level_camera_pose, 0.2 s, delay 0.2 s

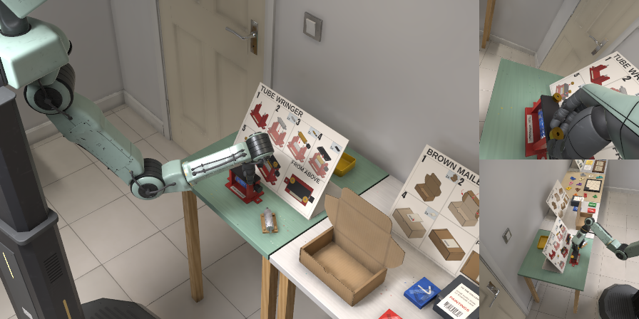R 29 1370 1472, 0 100 0, -6 0 100, 17, tips 20 36 148, 31 72 150, 9 73 149, -14 51 68. Base. Camera 1479, 0 66 75, 100 0 0
R507842618500600500494500600017t500500500i500500500m500500500r500500500 B500500500

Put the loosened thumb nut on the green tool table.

R507839619500600500479500598002t500516496i499494498m500492497r500500501
